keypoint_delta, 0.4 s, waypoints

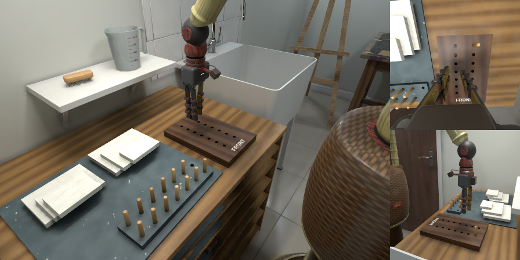R -1 444 765, 0 100 1, 61 0 79, 30. Base. Camera 1310, 0 56 83, 100 1 0

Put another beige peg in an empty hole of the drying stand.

R520503351503500498501501499 B500500500
